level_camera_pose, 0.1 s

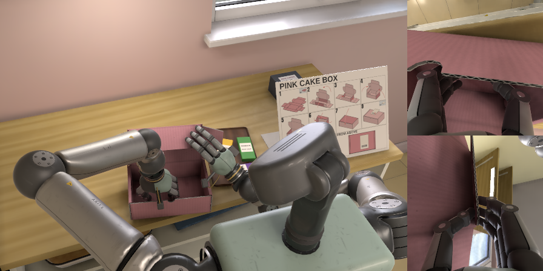R 3 856 955, -75 -53 40, 12 -70 -70, 0, tips 0 -7 142, 23 11 146, 0 8 146, -23 6 147. L -102 1035 876, 5 96 29, -99 9 -14, 49, tips 0 34 145, 23 -32 146, 0 -33 147, -23 -33 147. Base. Camera 1920, 2 67 75, 100 -3 0
R501714489425447540512430430000t500500500i500500500m500500500r500500500 L475759469505596529401509486049t500500500i500500500m500500500r500500500 B500500500

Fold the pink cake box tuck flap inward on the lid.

R501716489424452544511424435000t500503499i500499499m500496499r500494497 L474763468504596528401508486060t500511502i500485503
